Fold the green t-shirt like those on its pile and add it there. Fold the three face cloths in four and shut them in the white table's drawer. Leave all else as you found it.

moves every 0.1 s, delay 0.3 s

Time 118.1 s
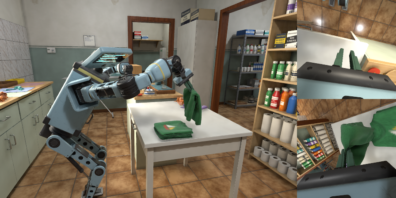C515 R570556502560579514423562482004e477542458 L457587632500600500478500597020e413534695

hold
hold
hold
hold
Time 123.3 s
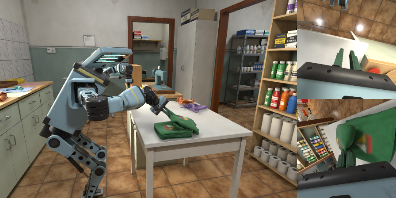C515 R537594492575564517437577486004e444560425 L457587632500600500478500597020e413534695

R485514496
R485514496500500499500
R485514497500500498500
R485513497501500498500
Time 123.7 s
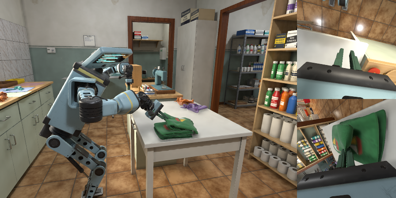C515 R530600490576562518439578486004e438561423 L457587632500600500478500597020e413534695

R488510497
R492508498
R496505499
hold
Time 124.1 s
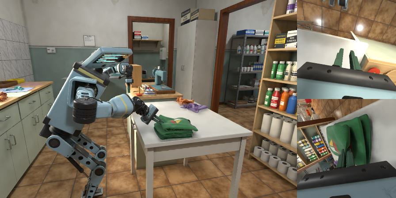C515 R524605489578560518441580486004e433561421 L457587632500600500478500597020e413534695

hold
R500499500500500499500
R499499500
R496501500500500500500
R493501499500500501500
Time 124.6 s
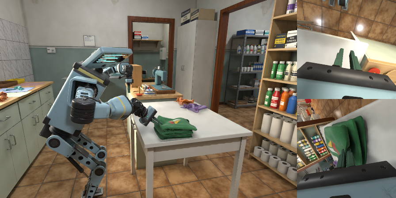C515 R523606489578560518441580486004e432561420 L457587632500600500478500597020e413534695

R489502498500500502500
R486502499499500502500
R484503499499500503500
R485504498499500504500
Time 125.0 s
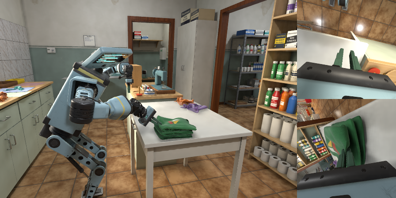C515 R521607489577561518441579486004e430560420 L457587632500600500478500597020e413534695

R488504498499500504500
R491503499500500503500
R495502500500500502500
hold
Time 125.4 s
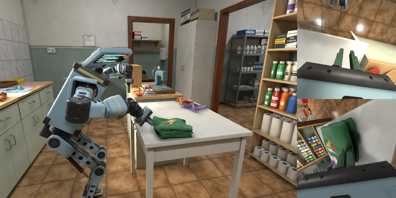C515 R515608488574565517437576485004e426560419 L457587632500600500478500597020e413534695

R500500500
hold
hold
R500500500500500500524
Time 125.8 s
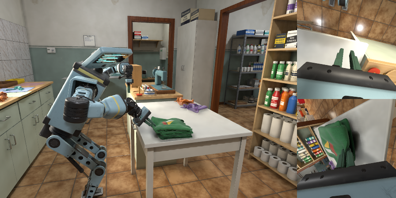C515 R513609488573567517435575485004e426559419 L457587632500600500478500597020e413534695

hold
R499499500
hold
hold
R500499500
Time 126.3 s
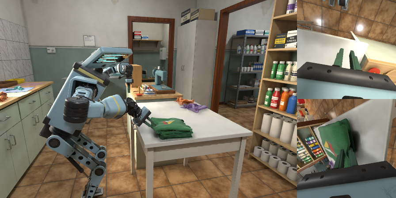C515 R513609488573567517435575485028e426559419 L457587632500600500478500597020e413534695

hold
R499499499
hold
R500500500
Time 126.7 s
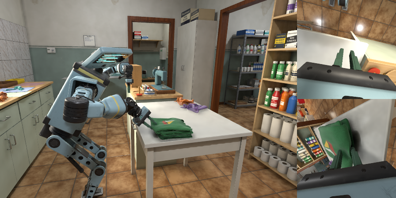C515 R512608488573567517435575485028e425559419 L457587632500600500478500597020e413534695

hold
hold
R496497499499500502500
R491494498499500505500
R488491497498500507500
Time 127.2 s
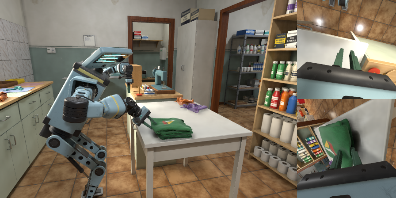C515 R512608488573567517435575485028e425559418 L457587632500600500478500597020e413534695

R486488497498500509500
R488486497498500510500
R490484496497500510500
R492482496497500510500
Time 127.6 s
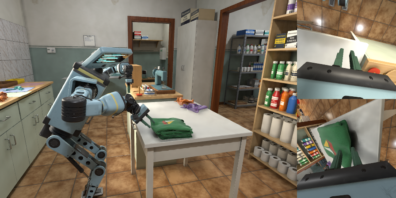C515 R507604486566574515428567483028e423558418 L457587632500600500478500597020e413534695

R493482497497500511500
R496485498498500509500
R498489499498500506500
R499494499
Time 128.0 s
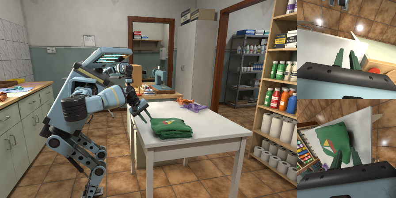C515 R503596485553584512418554481028e426558419 L457587632500600500478500597020e413534695

R500498500500500501500
hold
hold
hold
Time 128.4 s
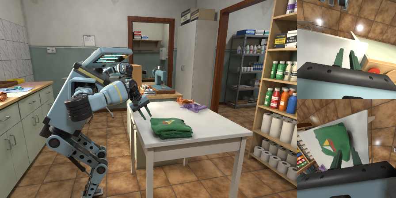C515 R503593485548587511415549480028e429558419 L457587632500600500478500597020e413534695

B500497500
B499493500
B498490500
B498487501
B498484501
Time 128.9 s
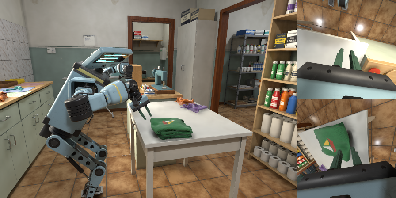C515 R503593484548587511415549480028e429558418 L457587631500600500478500597020e413534694

B498481501
B497478500
B497475500
B496472501
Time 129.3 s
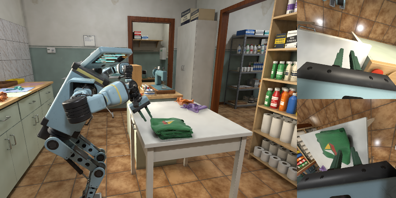C515 R504593477548587511415549480028e430558411 L458587624500600500477500597020e413534687

B496470501
B496469501
B496467501
B495465501
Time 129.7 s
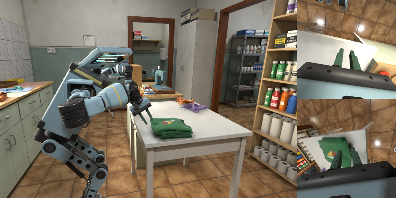C515 R505593465548587511415549480028e431558399 L458587612500600500477500597020e414534675

B495464501
B495463501
B495462501
B495462502
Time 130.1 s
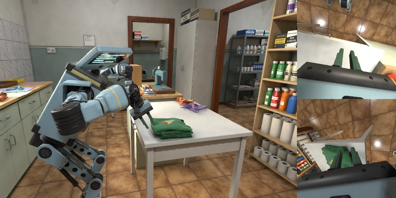C515 R507593450548587512415549480028e433558384 L460587597500600500477500597020e415534660

B495462502
B495462501
B495462501
B495463501
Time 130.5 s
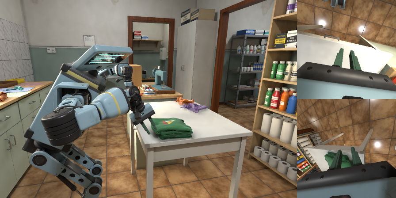C515 R509593433548587512416549479028e435558367 L461587580500600500476500597020e416534643

B495465501
B495466501
B496467501
B496469501
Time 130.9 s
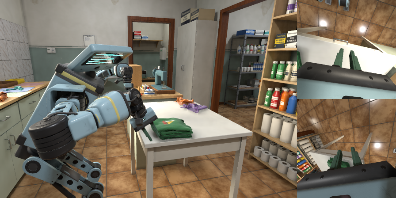C515 R511593417548587512416549479028e437558351 L463587564500600500476500597020e417534626

B496471501
B496473501
B497476501
B497479501
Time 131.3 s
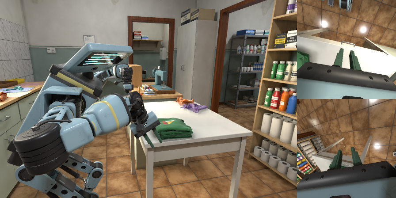C515 R512593404548587512416549479028e439558337 L464587550500600500476500597020e418534613

B498482500
B498485500
B498488500
B499491500
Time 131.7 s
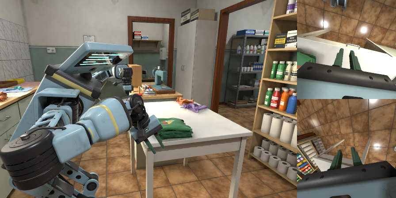C515 R513593394548587512416549479028e441558327 L465587540500600500476500597020e419534603

B499494500
hold
hold
hold
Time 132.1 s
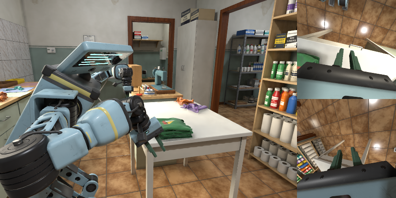C515 R514593390548587512416549479028e441558323 L465587536500600500476500597020e419534599

R500500500
hold
hold
hold
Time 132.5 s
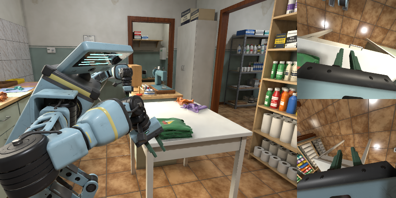C515 R514593390548587512416549479028e441558323 L465587536500600500476500597020e419534599

R501499502498496500522 L502500500500502499530
R503499504496492500500 L505500500501505498500
R505499507495489500500 L507500500502509497500
R507499509493485500500 L509501500502511496500
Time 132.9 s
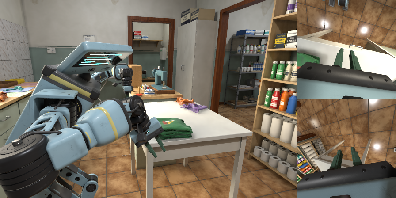C515 R514593390548587512416549476033e441558323 L465587536500600500477500597025e419534599

R507498510492483499500 L509501500501511496500
R506499510492484499500 L509501500501511496500
R505499511493484500500 L509501499502512496500
R505499511493484500500 L509501498502512496500
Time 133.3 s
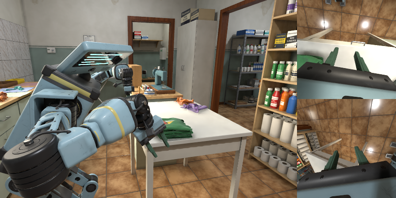C515 R516592394545588514424546454050e447558325 L469587536506600502492498600050e421534598

R505499511492484500500 L510501497502511496500
R504499512492483499500 L509501497502511496500
R503499512492483499500 L508502497502512496500
R503500512492484500500 L508502497502512496500e501499500
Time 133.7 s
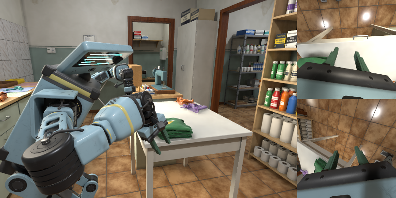C515 R519592399542590514438539432050e455559328 L473588535512599503509496599050e423535598

R502500513493484500500 L508501497501511496500
R501500513493484500500 L508501496501511496500
R501500512492484499500 L507502496502511496500
R500500512492484499500 L508502496502511495500
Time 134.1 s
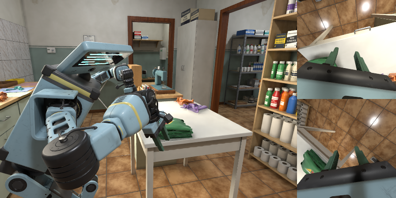C515 R520592404538591514458530414050e461559332 L477588534519598503527492596050e424535597

R499500513493484499500e513497510 L507502496502511495500
R499500514493484498500e511495508 L507502496503511496500
R498500514493483496500e510499508 L507502495503510496500
R498500515494483496500e510502508 L507502494503509496500
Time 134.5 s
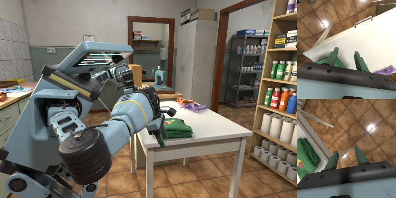C515 R520592410536592512482520404050e468559336 L480589532526597502542487590050e425536597

R498501516494484496500e510499508 L507503493504509495500
R498501517494484495500e510498509 L507502492504509495500
R497500518494484495500e511501510 L507503492504509496500
R497501518494484495500e511501510 L507504491504509496500
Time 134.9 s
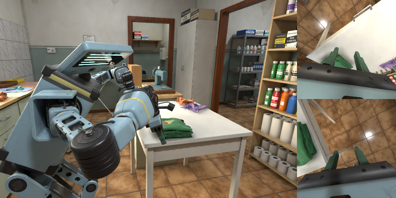C515 R519592417538592512508510401050e472559340 L483590530533595503554479582050e427536596

R497502519494483496500 L506504491504509495500
R497501518495484496500 L506502491503508495500
R498501511497491497500 L504502494502505497500
hold
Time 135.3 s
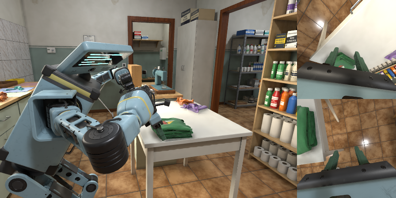C515 R518592425542590514533499406050e477559344 L486592526539592503563470572050e431536593

hold
R500499500500500500500
R500500501499499500500 L500500500500500500500
R499501508497493498500 L502501496502504498500
R497502516495487496500 L505503492503507497500
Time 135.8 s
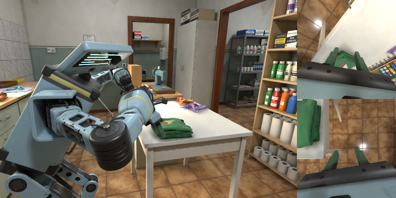C515 R518593428543589515540495409050e479559346 L487592524542591503565467568050e432536593

R496502519494484496500 L507504490504509496500e508498494
R497502519494483496500 L506504490504509495500e507497494
R497502519494483495500 L505504490504509495500
R496502518494484495500 L505505490504509496500
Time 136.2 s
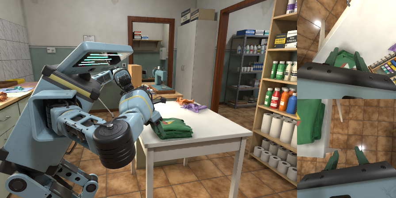C515 R517593433544588516552489415050e482559350 L488593522545589503569463563050e434536591

R496502518494484495500 L505505491504508496500
R496503518493485494500 L505504492504508495500
R497503517493486492500 L505504492505507495500
R497503516493486491500 L505505492505506495500
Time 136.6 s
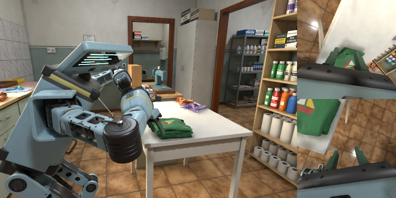C515 R515594441546587518570477433050e486559356 L491595517551586502574455550050e438536588

R497504516492486491500e509498514 L504506492505506495500
R496505516492486491500e508497515 L504506493505506495500
R496505516492487490500e508498516 L504506492505505495500
R495506516493487490500 L505506492505505495500
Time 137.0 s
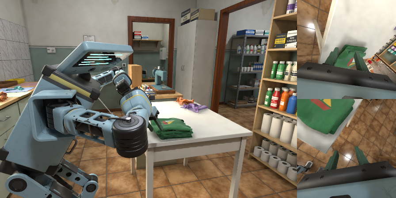C515 R514596448552583520579461453050e491559362 L493597514558581502575446539050e442537586

R495508516493486491500 L504507492505506495500
R495507516492486491500 L504507492505506495500
R494508516492487491500 L504507492505506495500
R494508516493487491500 L504507493505506495500
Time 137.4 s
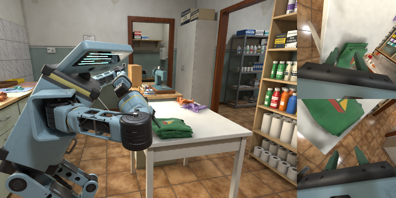C515 R512598456560577522580445476050e494559369 L495600510564577503573438528050e446538582

R494509516493486491500 L503507492505505495500
R494509516492486491500 L503508492505505495500
R494509516492487491500 L504508492505506495500
R494509516493487491500e505499516 L503507493505506496500e507501491
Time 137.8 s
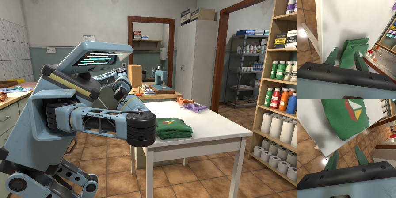C515 R510602463565571526574433500050e497560376 L497603507570571503570430516050e450540578

R495508513494489493500 L502506494504504497500
R496505508496493495500 L502504495503503497500
R498503504498496497500
L500501500
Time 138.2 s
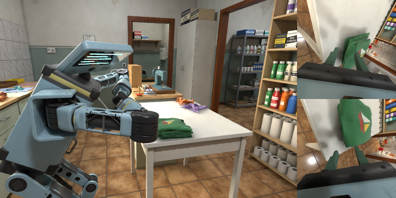C515 R507606470569566531562425522050e499561383 L498607503575566501566425504050e453541574

hold
hold
R502502500 L502501500500500499504
R504504500501500499500 L504503501501500498500
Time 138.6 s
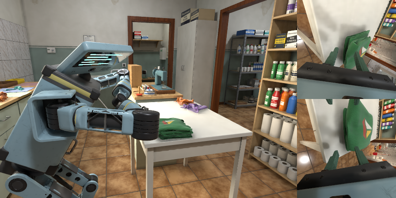C515 R506607472570564533558423528050e499561384 L498608503576564501564424502050e454542573

R507506500501500498500 L507504502501500497500
R508507500501500497500 L509504502500500497500
R509506501502500497500 L510503502500500496500
R510504501502501497500 L510502502500500496500
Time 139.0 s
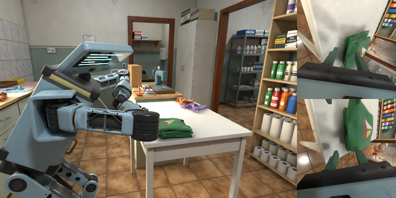C515 R508609472570563533557422527050e499562383 L500609503578562502562422501054e455543573

R510501501 L510501502
R510500502501500499500 L510500503500500499500
R511499502 L510499503
R511500502 L510499503e499497500
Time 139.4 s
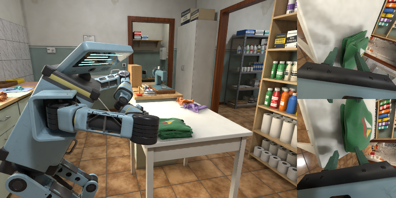C515 R512610472573559534554419525050e499564382 L504610504581559502559419501054e455545574

R511499503500500499500 L510499503500500499500e499496501
R511499503 L510499502
R509500503 L509499502
R507500502 L506499501
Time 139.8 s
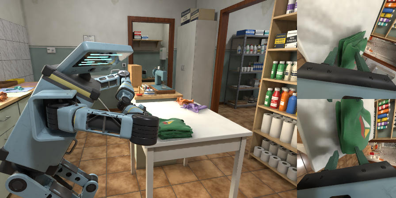C515 R517610473574558534553419524050e498564382 L509609505582558502558418501054e454545574

L503499501
hold
L500500500
hold
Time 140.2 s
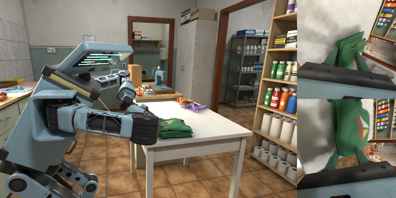C515 R520610474574558534553419524050e498564382 L512609506582558502558418501054e454545574

R500500500500500500460 L500500500500501499460
R500500500500500500460 L500500500500501499460
R500500501500500500460 L500501500500500500460
R500500500500500500490 L500500500500500501490
R500500500500500500491e500498501 L500500500500500500491
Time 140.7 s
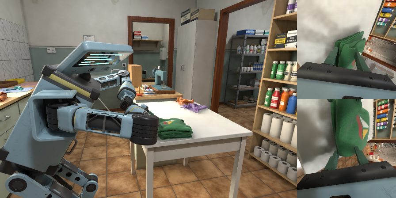C515 R520610474574558534553419524039e498564382 L512609506582557501557418501039e454545574

R500500500500500500493e500498501 L500500500500500500493
R500500500500500500491e500499501 L500500500500500500490
R500501500500500500495e500500501 L500500500500500500495
R500501500500500500495e500500501 L500500500500500500494
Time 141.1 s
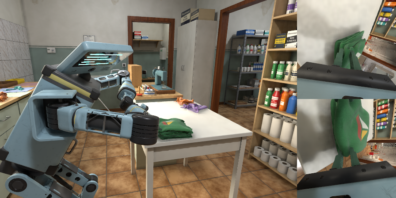C515 R520610474574558534553418524012e499563382 L512609506582557501557418501014e454545574

Re500500501 L500500500500500500495
hold
hold
hold
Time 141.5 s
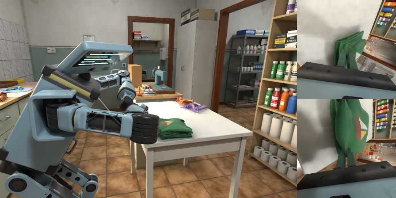C515 R520610474574557534552418524007e499563382 L512609506582557501557418501007e454545574

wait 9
R500498500 L500497500
R500495500 L500494501500499501500
R501491499499499502500 L501491501500499502500
R502488499499499503500 L502489501500500502500
R502486499499500502500 L502487501500500502500
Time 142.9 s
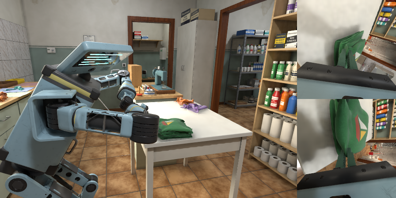C515 R520609474574558534552418524007e499562382 L512608506582558502558418501007e454544574

R502486500499500502500 L502487502500500502500
R503487500499500502500 L503488502500500502500
R504487500499500502500 L504488502500500503500e496488499
R505487500499500502500 L504488502500499503500e496487500
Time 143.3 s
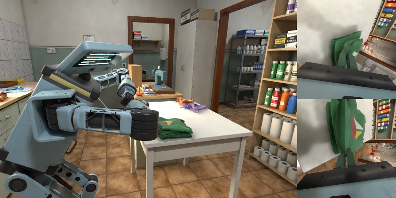C515 R521603474572561534555421526007e498558380 L513603506580560502560420501007e452540575

R506487500499500502500 L504488501499500502500e496491500
R504490500499501502500 L504491502500500502500e496493502
R503493500 L503494502e498495500
R502496500500500501500
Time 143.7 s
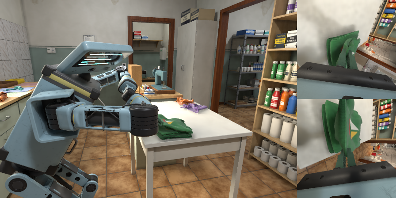C515 R523597474570563533557423527007e498554380 L514597507577563502563423502007e450535575

hold
L500500500
hold
R500500500 L500499500
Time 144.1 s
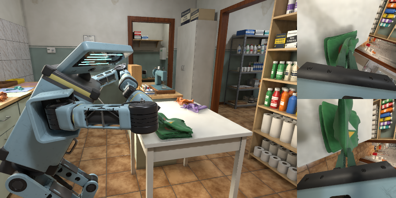C515 R524595474569565533559424527007e498553380 L515596508577564502564423501007e450534575

R503496501 L503495501499500501500
R506490501499500501500 L506490501499500502500
R509484502499500502500e499486502 L509484503500500502500
R513480503499500503500 L512481503500500503500
R514479503498500503500 L514479503500500503500
R515480503498500502500 L515479503499501503500
